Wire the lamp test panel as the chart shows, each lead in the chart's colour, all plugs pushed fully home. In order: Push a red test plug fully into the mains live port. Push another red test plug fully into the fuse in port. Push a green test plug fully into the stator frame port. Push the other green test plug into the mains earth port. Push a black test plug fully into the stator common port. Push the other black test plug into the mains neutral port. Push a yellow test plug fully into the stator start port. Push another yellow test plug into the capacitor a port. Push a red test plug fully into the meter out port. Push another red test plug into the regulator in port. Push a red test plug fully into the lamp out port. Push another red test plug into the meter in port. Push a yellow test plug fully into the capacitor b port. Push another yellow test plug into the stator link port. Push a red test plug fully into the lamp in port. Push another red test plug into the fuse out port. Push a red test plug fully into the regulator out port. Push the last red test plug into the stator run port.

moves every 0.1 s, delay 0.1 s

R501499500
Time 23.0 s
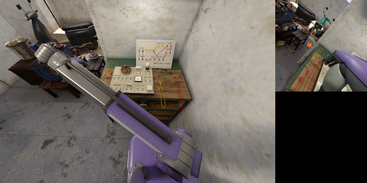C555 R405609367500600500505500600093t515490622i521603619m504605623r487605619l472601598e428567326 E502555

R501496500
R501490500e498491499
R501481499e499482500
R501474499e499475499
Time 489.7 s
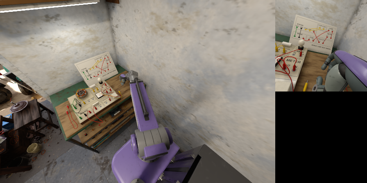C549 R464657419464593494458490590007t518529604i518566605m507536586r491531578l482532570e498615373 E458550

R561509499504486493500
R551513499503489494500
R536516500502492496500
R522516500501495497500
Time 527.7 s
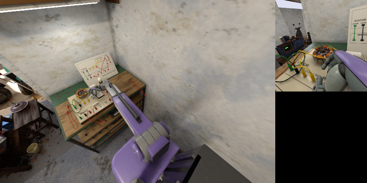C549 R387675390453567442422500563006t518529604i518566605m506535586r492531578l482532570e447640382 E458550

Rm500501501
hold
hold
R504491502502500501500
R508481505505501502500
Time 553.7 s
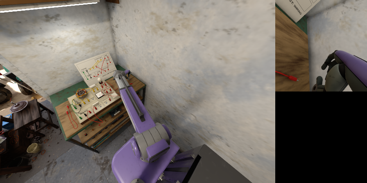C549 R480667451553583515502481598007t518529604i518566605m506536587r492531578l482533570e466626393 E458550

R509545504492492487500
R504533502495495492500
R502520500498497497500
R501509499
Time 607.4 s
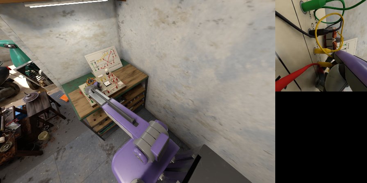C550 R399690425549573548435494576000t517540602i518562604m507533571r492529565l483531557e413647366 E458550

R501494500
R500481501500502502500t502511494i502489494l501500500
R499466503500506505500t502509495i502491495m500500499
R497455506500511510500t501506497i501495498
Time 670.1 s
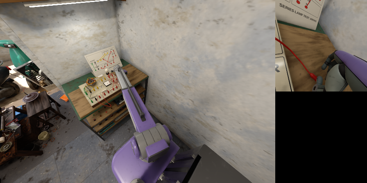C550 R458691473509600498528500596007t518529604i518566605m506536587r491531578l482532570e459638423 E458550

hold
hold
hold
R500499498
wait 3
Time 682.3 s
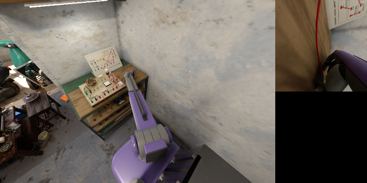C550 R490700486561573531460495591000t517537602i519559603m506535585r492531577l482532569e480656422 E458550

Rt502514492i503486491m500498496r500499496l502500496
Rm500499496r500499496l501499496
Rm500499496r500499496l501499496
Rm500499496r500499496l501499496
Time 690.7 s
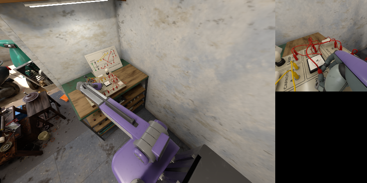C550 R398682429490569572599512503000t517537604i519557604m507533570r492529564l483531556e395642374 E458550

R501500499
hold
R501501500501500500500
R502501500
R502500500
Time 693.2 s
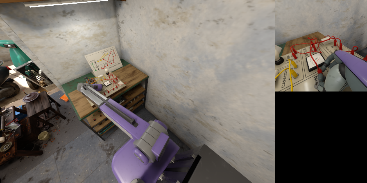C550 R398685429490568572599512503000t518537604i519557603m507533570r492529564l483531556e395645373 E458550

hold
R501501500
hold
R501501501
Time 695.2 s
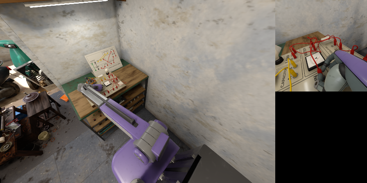C549 R397686433489568572599512504000t519537605i520556603m507533570r492529564l483531556e394647378 E458550

hold
hold
R501504501
R500504501501500499500
R500504501
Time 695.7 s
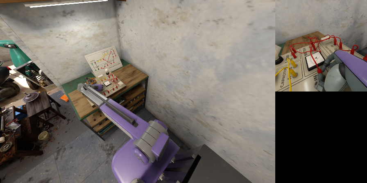C550 R398686429489568572599512503000t519537605i520556603m507533570r492529564l483531556e395646374 E458550

R500504501
R501505501
hold
R501506501
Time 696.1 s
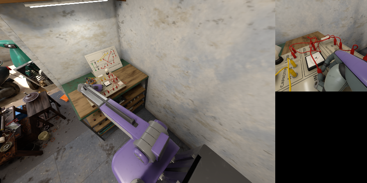C549 R397687433489568573599512504000t519537605i520556603m507533570r492529564l483531556e394648378 E458550

hold
hold
hold
R500502501
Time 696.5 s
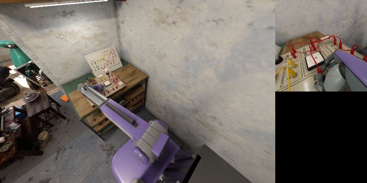C549 R397687433489568573599512504000t520537605i520556603m507533570r492529564l483531556e394648378 E458550

R500500501
Rt499512492i501491494m500500504r500500502l501500503
R501500501t499503497i500500499m499501511r499501506l501499507
Rt498495500i499507502r499500509l500501509
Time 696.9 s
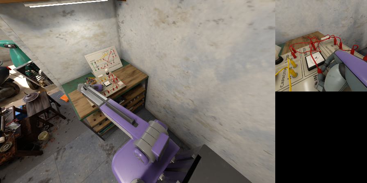C550 R398686429490568573599512503000t519537605i519557603m507533572r492529566l483531558e395647373 E458550

Rt498494500i499508502m499503512r499502510l499502511
Rt498493501i499507502l499502508
Rt498495500i499503500m500502504r500501503l500501505
Rm500501502r500501501
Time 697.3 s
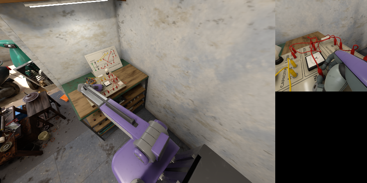C550 R399686429490568573599512503004t518531604i518565605m506535586r491531577l482532569e395647373 E458550

Rt498498500i500499500
Rl500500501
Rt498500500l500500501
Rt498501500
Rt499502500
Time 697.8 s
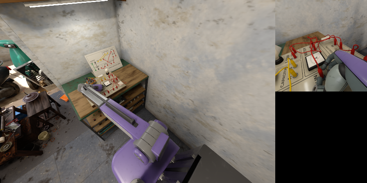C550 R399686429490568573599512503007t517528604i518565605m506536587r491532578l482532570e395647373 E458550

hold
R501498500498500498500t499502500
R501495501494500495500
R501493501490499492500t499502499
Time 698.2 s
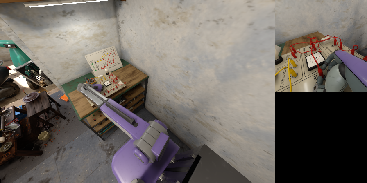C550 R399686429491569571599510503005t517530604i518565605m506536587r491532578l482532570e395646374 E458550

R501491501489499491500
R502492501492500493500
R502495501496500497500t501500500
hold
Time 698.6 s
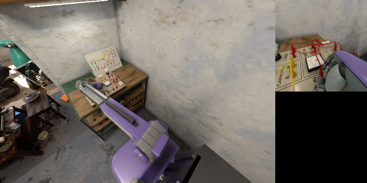C550 R399683429498578562600500503003t516532604i518565605m506536587r491532578l482532570e392643378 E458550

R501499500
R501499499500500500500t500503500i500497499
Rt500505500i501495499
hold
R501499500i500495499
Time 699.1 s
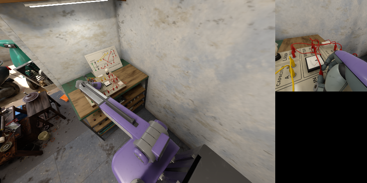C550 R399683429498579562600500503002t517533604i518563605m506536587r491532578l482532570e392642378 E458550

Ri500496499
Rt500499500i500499500
Rt501504497i501495497m500500498r500499498l501500499
Rt502511493i503489493m500498496r500499496l501499497
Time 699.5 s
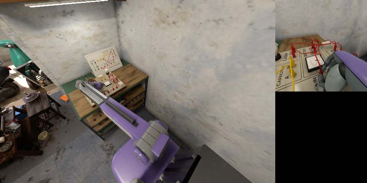C550 R399683429498579562600500503000t517536604i519559604m506536587r491532578l482532570e391642378 E458550

Rt502516490i503485489m500498496l502499496
Rm500498496r500499496l502499496
Rt502518489i498486490m501498496r500499496l502500496
Ri501484489m501499496r500499496l501499496
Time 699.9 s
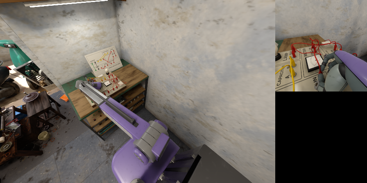C550 R399683429498579562600500503000t517536604i522556602m506534582r491531575l483531566e391642378 E458550

Rt502519487m500499496r500499496l501499496
Rm500499496r500499496l500499496
Rt502519486m500499496r500499496
Rm500499496r500499496
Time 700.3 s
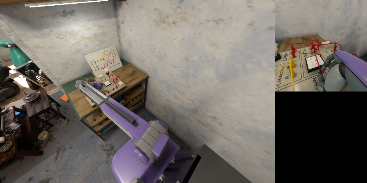C550 R399683429498579562600500503000t518536605i520556603m507532577r492529570l484530560e391642378 E458550

R501502500m500499496r500499496l500501499
hold
R502504500m500500497r500500496l500501499
hold
R501505501
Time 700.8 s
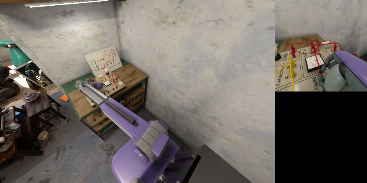C550 R399683429498579562600500503000t519536605i520556603m507531571r492528566l483531557e391642378 E458550

R501506501m500501499r500501497l501500500
hold
R501507501
R501507501
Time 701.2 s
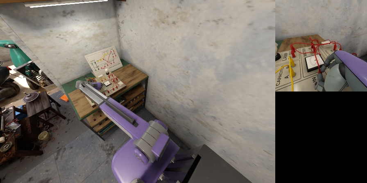C549 R397685433497579562600500504000t520536605i520556603m507532570r492529564l483531556e390644383 E458550

R501508501
R501508501
R501509501
R501510501
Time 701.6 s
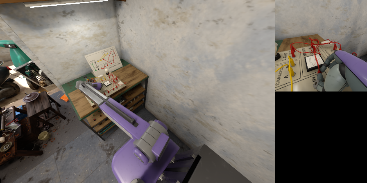C549 R397685433497578562600500504000t520536605i520556603m507532570r492529564l483531556e390644383 E458550

R501510502
R501509502
hold
hold
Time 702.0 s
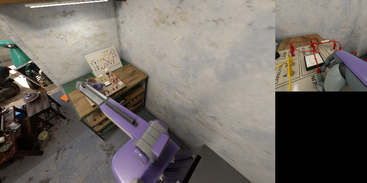C549 R397686433497578562600500504000t520537605i520555602m507532570r492529564l483531556e390645383 E458550

hold
R501502503
R501499503
R501497503
R501496503t501519487l500500501
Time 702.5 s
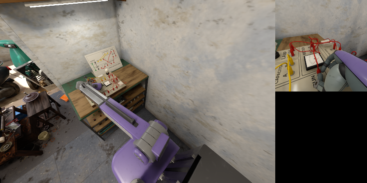C550 R399685428498579561600500503000t519537605i519556603m507532570r492529564l483531556e392644378 E458550

Rt501514492i503489492m500500503r500500502l500500502
R502497502t500503496i500500498m500502507r499501506l500501509
Rt499495499i499508501m500502512r500500509l499501512
Rt499493500i498509502m499503513r499502510l499501510
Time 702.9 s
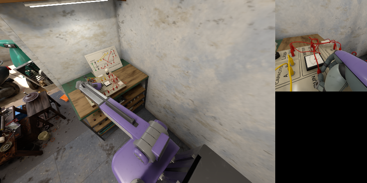C550 R399685428498579562600500503000t518537604i519557603m507533575r492529569l483531561e392643378 E458550

Rt499492501i498509502l500501506
Rt500495501i499503501r500501503l501501504
Rt501499500m500501502r500501502
Rt501500499i500501500l500501502
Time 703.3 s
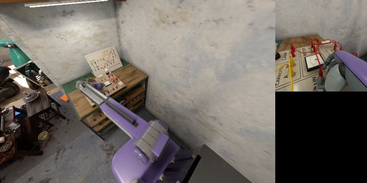C550 R399685428498579562600500503006t518530604i518565605m506536586r492531578l482532570e392643378 E458550

R501497498i500501500
R501495495
R501491489
R501487482
R500485474
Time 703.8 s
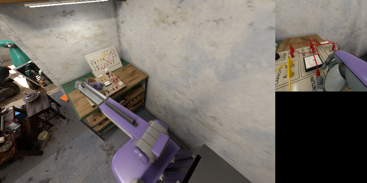C550 R399682425498579562600500503007t518530603i518566605m506536587r491532579l482533571e392642376 E458550

R499485471t499500501
R499491480
R499496491
hold
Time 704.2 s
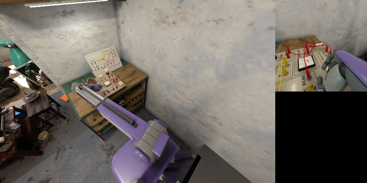C550 R398678416498579562600500503007t517530604i518566605m506536587r491532579l482533571e392637367 E458550

hold
hold
R504503515
R505507528t500501500i500498500
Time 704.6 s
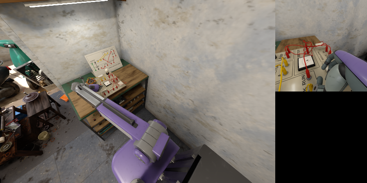C550 R398678416498579562600500503007t517530604i518566605m506536587r491532579l482533571e391637367 E458550

R504510530t500502499i500498499r500499499l501500500
R502509521t501505498i501495498m500499497r500499496l501499498
R501506513t500500499i500499500m500501500r500500499l501500500
R501504508t500502499i500497499m500500499r500500498l501500499
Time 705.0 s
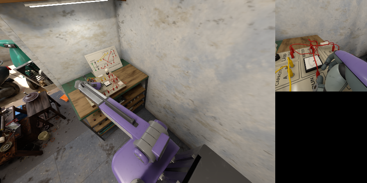C550 R399682426499579561600500503003t518532604i518564604m506536586r491531578l482532570e392641376 E458550

Rt500498501i500502501m500501502r500500501l500501502
Rt500499501
hold
hold
R501499500
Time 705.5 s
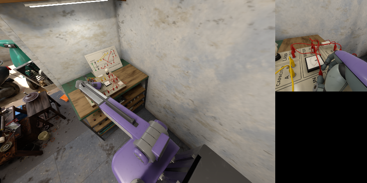C550 R399683428498579562600500503004t518531604i519565605m506537587r492531578l482533571e392642378 E458550

R501499501
R501499502
Rt500502500i500498500
Rt500505500i500495499
R502499500
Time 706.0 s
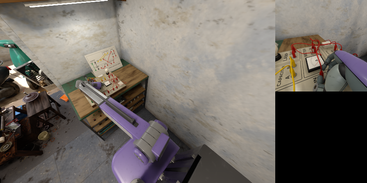C550 R399683429498579562600500503003t518532604i519564605m506537587r492531578l482533571e391642379 E458550

Ri500495499
Ri501496499
Rt500501500i501496499
Rt500501498m500499499r500500499l501500500
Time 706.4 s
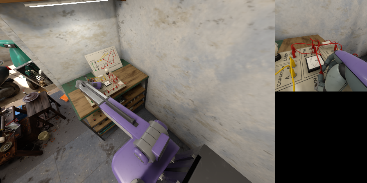C550 R399683429498579562600500503000t518536604i519558604m506537587r492531578l482533571e392642379 E458550

Rt501508494i502492495m500498496r500499496l501499497
Rt502515490i503487490l502499496
Rt502516489i503486489m500498496r500499496
Rt502518489i503484489m500498496r500499496l502499496
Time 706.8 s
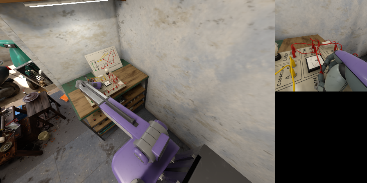C550 R399683429498579562600500503000t518536604i520557603m506535583r492530575l483532567e392642379 E458550

Rt502519487m500498496r500499496l501499496
Rm500499496r500499496l501499496
Rm500499496r500499496l501500496
Rt500520485m500499496r500499496l501500496
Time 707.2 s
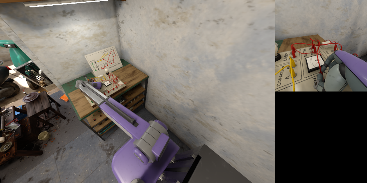C550 R399683429498579562600500503000t520536605i519556603m507533579r492529571l483530562e392642379 E458550

Rm500499496r500499496
Rm500499496r500499496l500500498
R501501500
R501502499m500500497r500500497l500501498
R502503499
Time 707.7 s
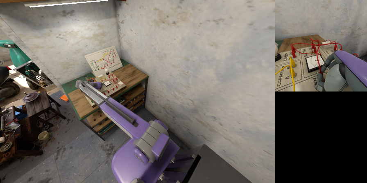C550 R399683429498579562600500503000t520536605i519556603m507532573r492528567l483530558e391642379 E458550

R501504500
R501505500i503486490m500501498r500501498
R501506500
R501507500
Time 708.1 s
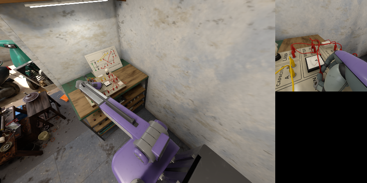C550 R399684429498579562600500503000t521536605i520556603m507532571r492529565l483531556e391643379 E458550

R501507500
R501507500
R501508500
R501509500
